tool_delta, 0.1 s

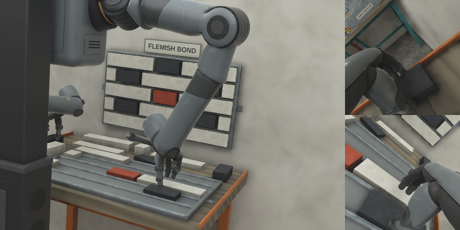R 20 433 1183, 4 100 9, 41 -10 90, 56, tips 16 10 124, 27 82 125, 6 83 125, -13 42 58. L -479 463 1639, 1 100 0, 91 -1 -41, 48, tips 17 -14 124, 26 -78 125, 6 -79 124, -13 -40 64. Base. Camera 489, 2 19 98, 100 -10 0

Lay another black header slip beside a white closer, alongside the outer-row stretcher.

R490536489501499513502t500499500i500501500m500501500r500499507 L500500499500500500485t503468492i499517497m500516496r500500497 B500500500
